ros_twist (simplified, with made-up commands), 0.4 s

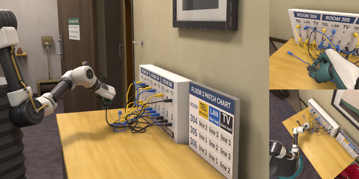R 476 -302 108, 40 37 -84, 68 -73 0, 3, tips 18 34 124, 16 59 125, 7 45 62, -10 43 56, -22 42 51. Base. Camera -886 -1275 496, 84 50 -19, 51 -86 -2

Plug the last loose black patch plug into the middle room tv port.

twist: {linear: {x: 0.000, y: -0.092, z: 0.041}, angular: {x: 0.00, y: 0.00, z: -0.68}}
gripper: {position: 0.000}
thumb: {thumb_x: 0.000, thumb_y: -0.002, thumb_z: 0.002}
index: {index_x: 0.000, index_y: 0.003, index_z: 0.003}
middle: {middle_x: 0.000, middle_y: 0.000, middle_z: 0.000}
ring: {ring_x: 0.000, ring_y: 0.000, ring_z: 0.000}
little: {little_x: 0.000, little_y: 0.000, little_z: 0.000}
cmd_vel: {linear: {x: 0.000, y: 0.000}, angular: {z: 0.000}}
